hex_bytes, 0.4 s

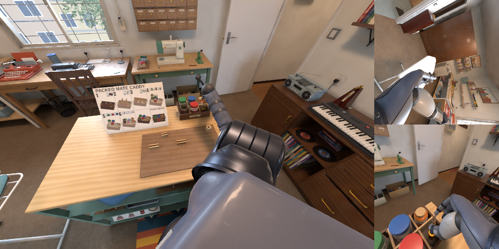R 126 519 734, -29 87 40, 76 -4 64, 14, tips 15 27 125, 15 67 126, 6 44 71, -10 40 66, -21 38 59. L -607 101 -82, -67 -17 72, 71 -42 57, 96, tips 15 12 123, 21 -106 124, 4 -106 125, -13 -107 122, -28 -104 102. Base. Head -57 47. Camera 675, 0 74 68, 100 0 0

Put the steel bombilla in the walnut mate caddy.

70B81C59C79E7FC8A7A3D7FE7327FF8088D88018047FE81B800800800800800800800800800800800800000800800800800800800800800800800800800800800800800800800800800
